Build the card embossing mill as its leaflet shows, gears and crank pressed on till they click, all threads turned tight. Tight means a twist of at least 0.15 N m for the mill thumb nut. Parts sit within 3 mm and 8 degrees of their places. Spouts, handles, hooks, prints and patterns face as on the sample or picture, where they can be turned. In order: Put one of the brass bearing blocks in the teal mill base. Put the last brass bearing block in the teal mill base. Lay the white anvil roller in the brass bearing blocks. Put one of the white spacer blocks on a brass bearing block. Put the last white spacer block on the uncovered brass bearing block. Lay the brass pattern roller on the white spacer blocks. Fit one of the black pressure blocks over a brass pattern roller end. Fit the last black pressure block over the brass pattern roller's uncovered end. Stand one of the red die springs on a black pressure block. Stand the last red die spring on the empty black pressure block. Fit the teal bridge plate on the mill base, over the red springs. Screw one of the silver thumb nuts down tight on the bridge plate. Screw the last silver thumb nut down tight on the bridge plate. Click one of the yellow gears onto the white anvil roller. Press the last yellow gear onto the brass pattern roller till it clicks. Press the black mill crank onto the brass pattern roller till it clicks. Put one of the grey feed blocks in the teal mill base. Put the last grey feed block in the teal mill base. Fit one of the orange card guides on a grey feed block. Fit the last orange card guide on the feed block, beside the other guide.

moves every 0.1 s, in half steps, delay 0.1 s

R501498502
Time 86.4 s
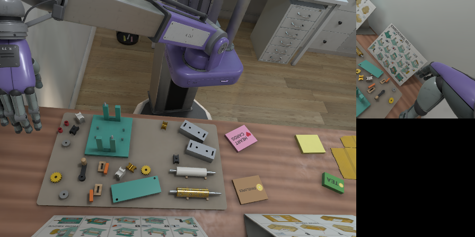C554 R450611326500600500523500403093t515490622i521603619m504605623r487605619l472601598e456573367

hold
R503500501
Re500502500
Re502500499
Re500498500
Re502498499
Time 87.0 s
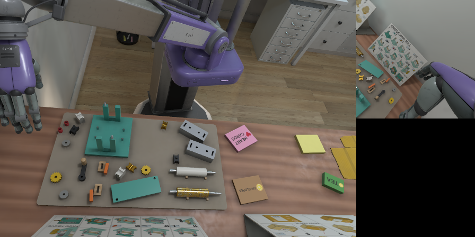C554 R450611325500600500523500403093t515490622i521603619m504605623r487605619l472601598e456573367

Re502498499
Re500500500
R500500500e500498500
Re500496500
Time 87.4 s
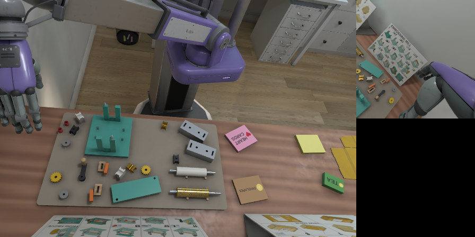C554 R450612326500600500523500403093t515490622i521603619m504605623r487605619l472601598e457572367

Re501496502
Re501496502
Re501496502
Re503494501
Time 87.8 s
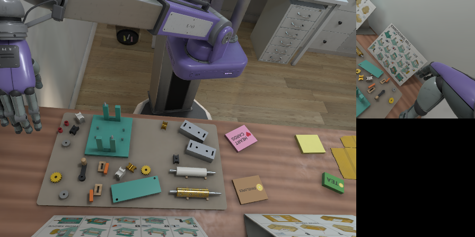C554 R450612325500600500523500403093t515490622i521603619m504605623r487605619l472601598e457572367

Re501496502
Re501496502
Re501494502
Re501494502
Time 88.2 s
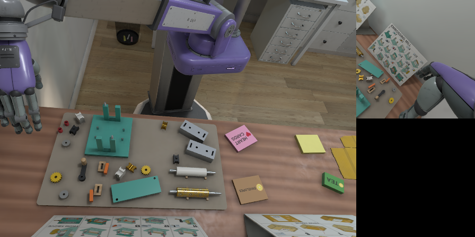C554 R450612325500600500523500403093t515490622i521603619m504605623r487605619l472601598e457571367

Re503494501
Re503494501
Re503494501
Re503494501
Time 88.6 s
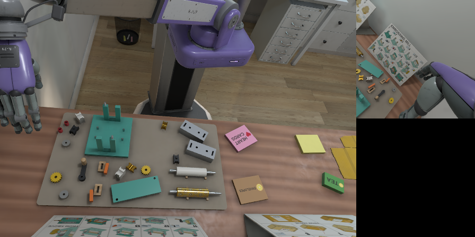C554 R450612325500600500523500403093t515490622i521603619m504605623r487605619l472601598e457569368

Re501494502
Re503494501
Re503492501
Re501494502
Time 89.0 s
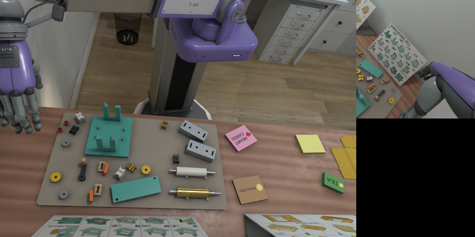C554 R450612325500600500523500403093t515490622i521603619m504605623r487605619l472601598e458568368

R503498501e503494501
Re503494501
Re503494501
Re501494502
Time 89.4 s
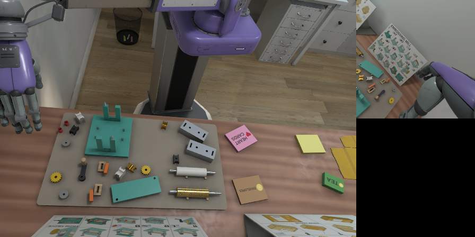C554 R450612325500600500523500403093t515490622i521603619m504605623r487605619l472601598e458567368

R501496502
Re500496500
hold
hold
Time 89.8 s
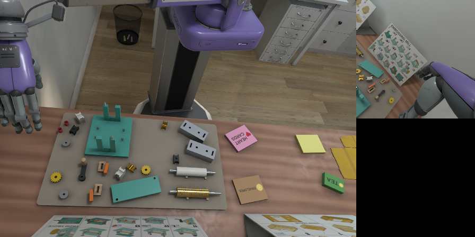C554 R450611326500600500523500403093t515490622i521603619m504605623r487605619l472601598e458566368

Re500498500
hold
hold
hold
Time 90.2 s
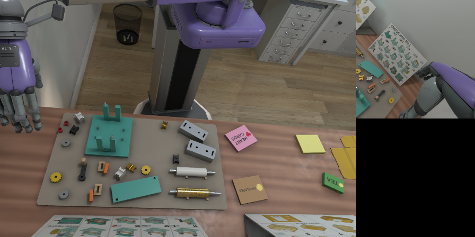C554 R450611326500600500523500403093t515490622i521603619m504605623r487605619l472601598e458566368

hold
Rt506502500i500498501m500505499r500504498l500499501
Rt506517500i500484504m500520493r498513494l500489505
Rt503522502i500481504r497514493l497487506
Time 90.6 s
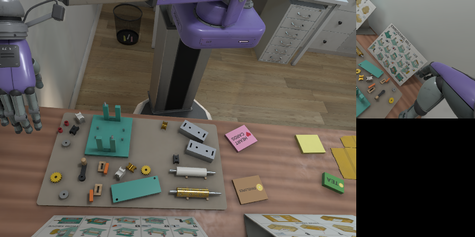C554 R450611326500600500523500403093t518491622i521602619m504607622r487607619l472601599e458566368

Rt500521502i500480503m501519491r497514492l495485506
Rt500517500i500484501m501518489r498509494l497482504
Ri500486500m500518488r499508494l498482503
Rt501508499m500514489r499507494l502483502
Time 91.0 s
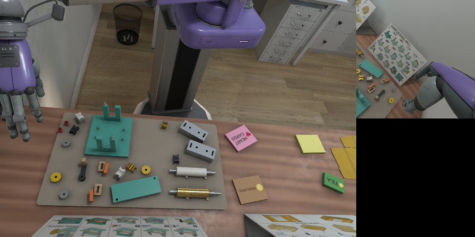C554 R450611326500600500523500403075t520516624i521579623m505633611r484624610l467581606e458566368

Rt501505499m500510491r499508493l504484500
Rt500504499m500508493r499510490l506485498
Rm500505496r499512488l506485497
Rm500504497r499509490l506485496
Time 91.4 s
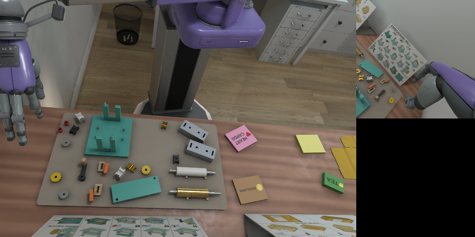C554 R450611326500600500523500403072t520523622i521572623m504648599r483636599l473559606e458566368

Rl506486494
Rt500501500l506486493
Rl505487492
R503496501l504488491
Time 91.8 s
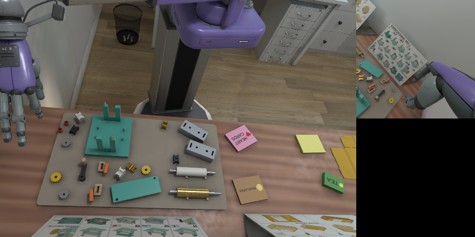C554 R450611326500600500523500403072t520524622i521572623m504650597r482641593l480541598e458566368

Rl503491492
Rl502494494
Rl502497495
Rl501498495
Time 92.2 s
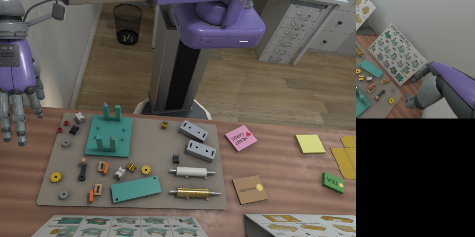C554 R450611326500600500523500403072t520524622i521572623m504650597r482641593l483532590e458566368

Rl501498496
R512506506499498503500l500498495
R527518514498494505500l501498495
R549536528497490508500
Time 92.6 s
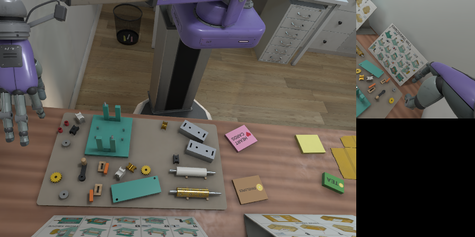C554 R452613327498600499525500403072t520524622i521572623m504650597r482641593l484529584e461567370

R569554538497484512500l500499495
R583566544498480514500l500499496
R588570549500478513500l500500496
R588572549503476510500l500500495
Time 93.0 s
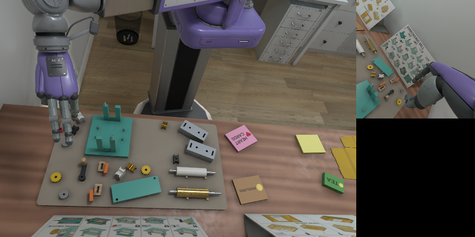C554 R467626335489599497537501407072t520524622i521572623m504650597r482641593l484528578e477578378

R590572550505472506500l500500495
R587572547506470504500l500500495
R590574548510466502500l500500495
R587572547513464498500l500500495
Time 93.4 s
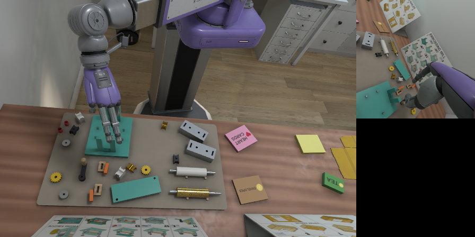C554 R485641345486599498556507417072t520524622i521572623m504650597r482641593l484528572e491590385

R587572547515462495500l500500495
R586572545515460490500l500501495
R586572545518458487500l499501495
R584572546520454482500
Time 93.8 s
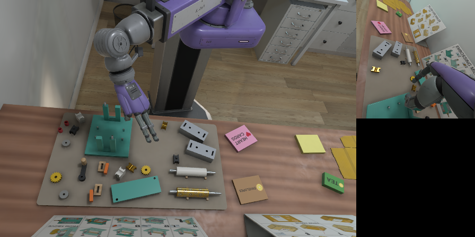C554 R504656355490599505577511437071t520524622i521572623m504650597r482641593l484529566e501602386

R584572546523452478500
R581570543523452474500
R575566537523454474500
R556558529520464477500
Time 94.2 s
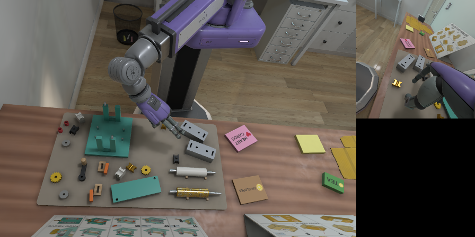C554 R521671365502598519595505468071t520524622i521572623m504650597r482641593l483529564e506616381

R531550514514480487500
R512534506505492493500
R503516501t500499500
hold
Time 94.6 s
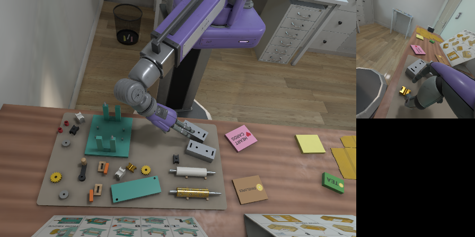C554 R525679367506597525597500478072t520524622i521572623m504650597r482641593l483529564e507624377

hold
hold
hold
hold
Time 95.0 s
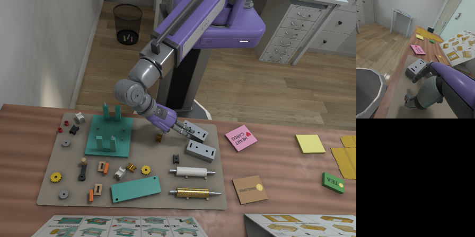C554 R525679367506597525597500478072t520523622i521572623m504650597r482641593l483529564e507624377

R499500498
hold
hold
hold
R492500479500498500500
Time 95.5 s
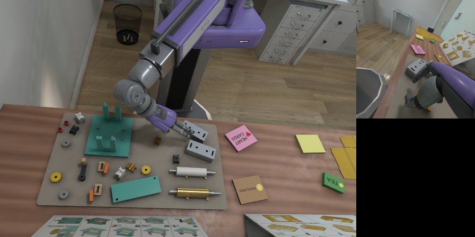C554 R525679367506597525597500477072t520523622i521572623m504650597r482641593l483529564e507624377

R485502454500496500500
R479504428500494500500
R477506420501494502500
R481518438501494502500
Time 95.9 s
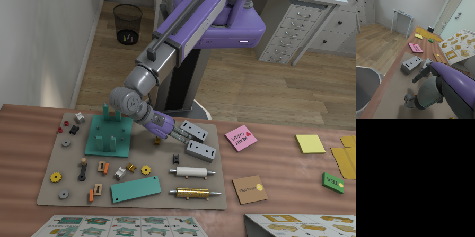C554 R522679358505597525598500480072t520523622i521572623m504650597r482641593l483529564e504625368

R489528468
R496520491
hold
R501500502
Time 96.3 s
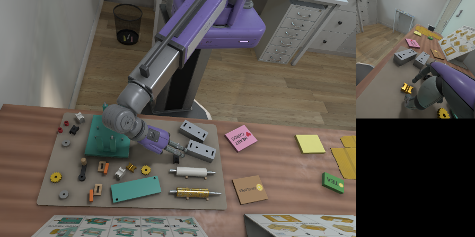C554 R519684350504596526598501483072t520523622i521572623m504650597r482641593l483529564e502629359

hold
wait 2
R501500502
R501506502499500498500
R501510502
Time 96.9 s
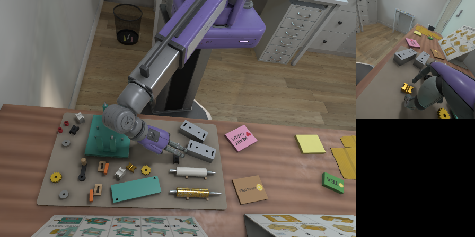C554 R520684350504596526598501483072t520523622i521572623m504650597r482641593l483529564e502630359

R501510502
R501508502
R500510500
R498510501
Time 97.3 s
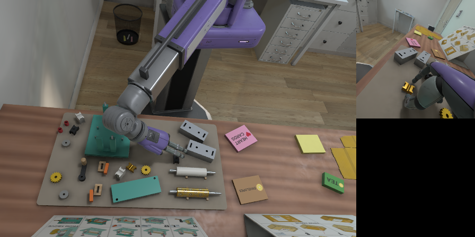C554 R520686350505597526598500483072t520523622i521572623m504650597r482641593l483529564e502632359

R500510500
R500510500
R500498500t500502499
R501498502t499500499
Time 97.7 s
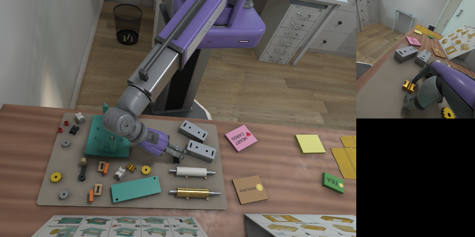C554 R520688350504597526598500483072t521523622i521572623m504650597r482641593l483529564e502633359

hold
hold
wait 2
R500500500
R500502500
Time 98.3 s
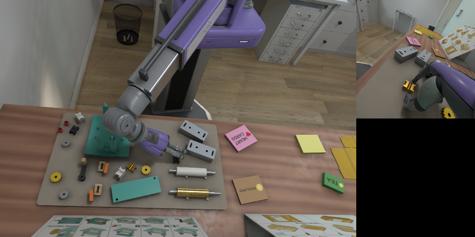C554 R520688350505597526598500483072t520523621i521572623m504650597r482641593l483529564e502633359

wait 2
R501498502t500500499
R500496500t501500499
R500496500498498501500
Rt500500499
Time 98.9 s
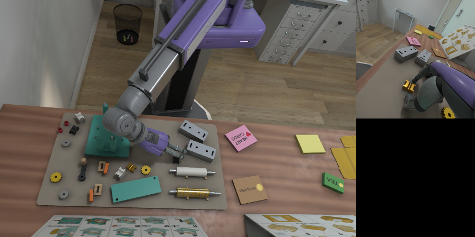C554 R520688350505597526598500483072t521523620i521572623m504650597r482641593l483529564e502633359

R501498502500500500500
hold
R500500500t500499501i500493500
Rt500514500i500487498
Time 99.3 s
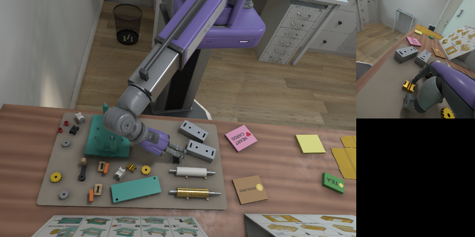C554 R520688350504597525599500483072t521523619i521571623m504650597r482641593l483529564e502633359

Rt500522500i500485498
Rt500520499i499482495
Rt501518497i499484495
Rt502525491i499481494
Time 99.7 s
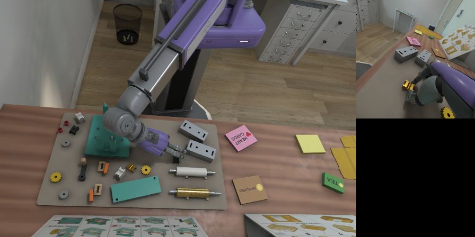C554 R520688350504597525599500483056t520534622i521562623m504650597r482641593l483529564e502633359

hold
hold
Rt502522491i498479493
hold
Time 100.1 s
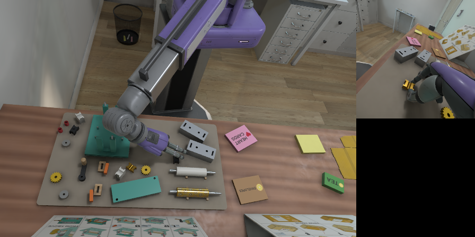C554 R520688350504597525599500483054t520538622i523565623m504650597r482641593l483529564e502632359

hold
R495484504498506501500
R488468508497514504500
R474458515495530507500
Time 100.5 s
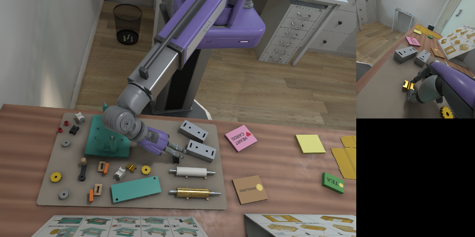C554 R519685350504597524598501479054t518538622i524564623m504650597r482641593l483529564e501630361

R463458520491544509500
R455456526488552512500
R449456527488556512500
R446456526489558510500
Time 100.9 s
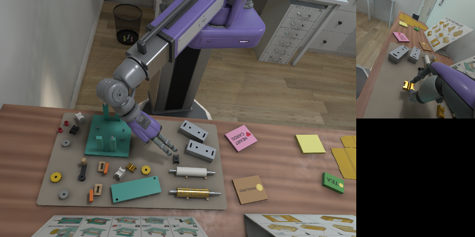C554 R510676355504599516584505446054t518538622i524564623m504650597r482641593l483529564e497620378

R441456524492558506500
R435458522495558503500
R426458522495560498500
R424458523497560493500
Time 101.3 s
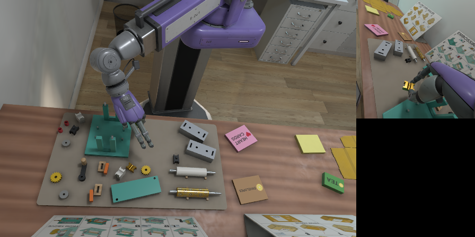C554 R496667359508599508554503416054t518538622i524564623m504650597r482641593l483529564e492612394

R424460526500558487500
R427464533502556481500
R434468538504552476500
R443470543505548473500
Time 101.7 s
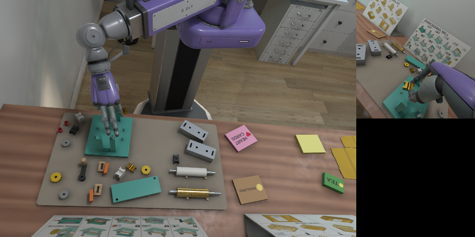C554 R482660365523597503516499401054t518538622i524564623m504650597r482641593l483529564e482608405

R451476541503540474500
R466492532504528480500
R482508518503516488500
R494510505
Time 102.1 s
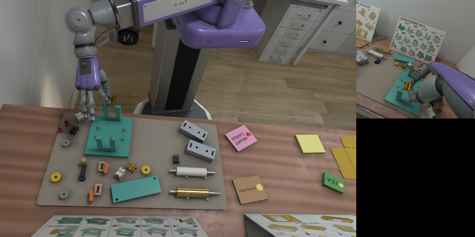C554 R475657372538593498494500400054t518538622i524564623m504650597r482641593l483529564e475609413

R498504501500502500500
hold
hold
hold
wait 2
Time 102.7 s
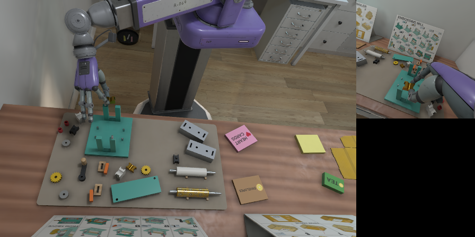C554 R474658372538593498493500400054t518538622i524564623m504650597r482641593l483529564e475609413

R502500499
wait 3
R503500501502502499500
R503504501504506498500
R502508499505510497500
R502510499507510497500
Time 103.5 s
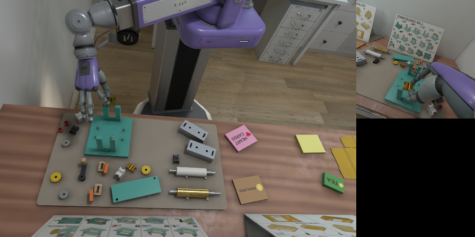C554 R474659372538592498492502400054t518538622i524564623m504650597r482641593l483529564e476610413

R502510499506510495500
R503510501506510495500
R503510501507510497500
R502510499505510497500
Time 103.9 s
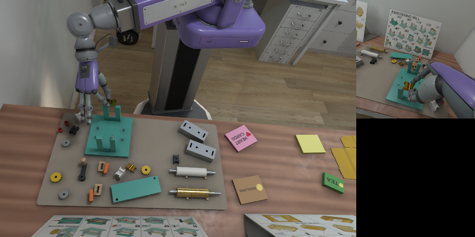C554 R475661372541591500484507401054t518538622i524564623m504650597r482641593l483529564e477611412

R500508500504508498500
R500506500503504501500
R502506499501500506500
R503504501501500511500
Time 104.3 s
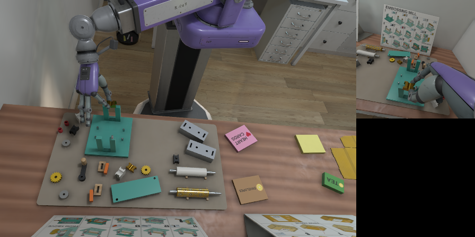C554 R475663372542591500479510403054t518538622i524564623m504650597r482641593l483529564e478612412

R503502501500500513500
R504502500500500513500
R504504500499500512500
R504508500499500507500
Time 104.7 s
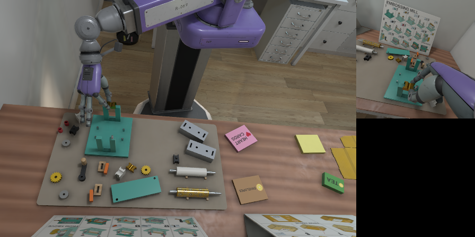C554 R475664372534594500478508403054t517538622i524564623m504650597r482641593l483529564e482612413

hold
R502504499
hold
hold
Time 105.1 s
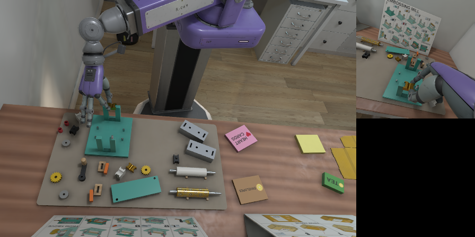C554 R475666372532595500478507403054t517538622i524564623m504650597r482641593l483529564e483612413

hold
R501514502
R503532501
R502542499
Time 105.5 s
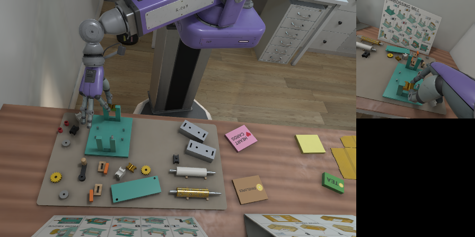C554 R475669372532595500478507403054t517538622i524564623m504650597r482641593l483529564e483615413

R502544499
R502546499
R502546499
R500536500
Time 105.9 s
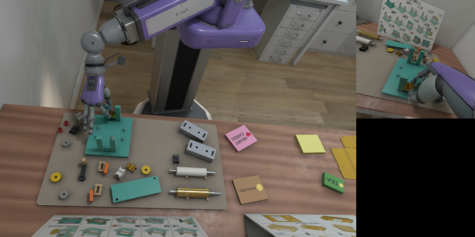C554 R475677372532595500478507403054t517538622i524564623m504650597r482641593l483529564e483621412

R501526502
R503514501
hold
hold
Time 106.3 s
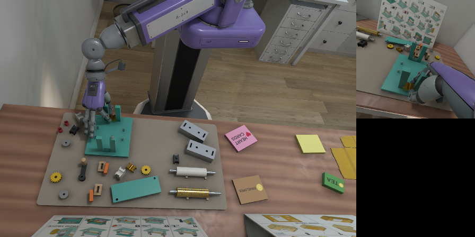C554 R475682372532595500478507403054t517538622i524564623m504650597r482641593l483529564e482626412

Rt505504498i499496499
Rt509481500i500508500
Rt514480500i500508500
Rt515482500i501508500
R500498500t501492500i500504500
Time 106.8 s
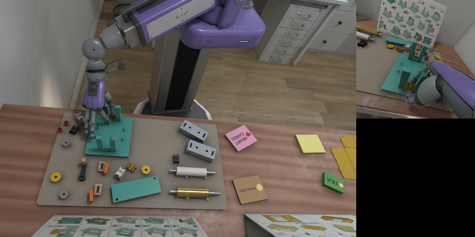C554 R475682372532595500478507403072t527523622i524571623m504650597r482641593l483529564e482626412

Rt492498500i498500500
Rt489500501
Rt493501500i498498500
hold
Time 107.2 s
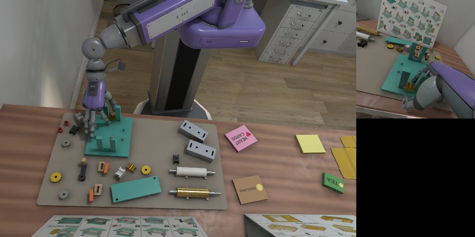C554 R475682372532595500478507403077t523519622i523572623m504650597r482641593l483529564e482626412

Ri499499500
hold
hold
R500476500
R500450500
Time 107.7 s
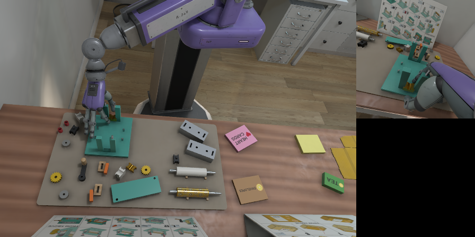C554 R475681372532595500478507403076t520520622i521571623m504650597r482641593l483529564e482625412

R502418499
R501402493
R505410469
R509438445
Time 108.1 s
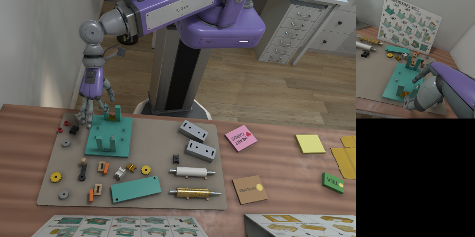C554 R475663370531595500478507403076t520520622i521571623m504650597r482641593l483529564e483610411

R517466439
R521486452500500500500
R515496475
R507498492
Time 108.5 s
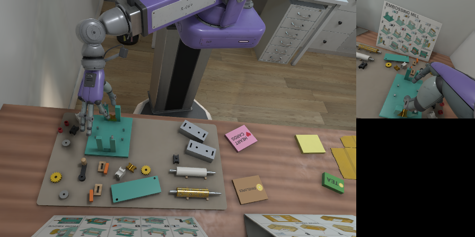C554 R479659360531595501478508403076t520520622i521571623m504650597r482641593l483529564e485607403

hold
hold
B499501500
B492505500
